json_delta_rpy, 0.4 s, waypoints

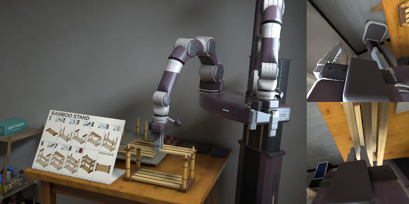R 443 -11 169, 1 -1 -100, -74 -67 0, 17. L 193 354 332, 1 1 -100, 1 -100 -1, 94. Base. Camera 1201 1410 695, -44 -87 -19, -89 44 5

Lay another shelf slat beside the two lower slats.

{"right": {"position": {"x": 0.5, "y": -0.1, "z": -1.7}, "rotation": {"roll": -0.1, "pitch": 0.1, "yaw": 0.0}, "grip": 0.34}, "left": {"position": {"x": 0.2, "y": 0.1, "z": 0.0}}, "base": {"forward": -0.1, "left": 0.0, "turn_left": 0.0}}
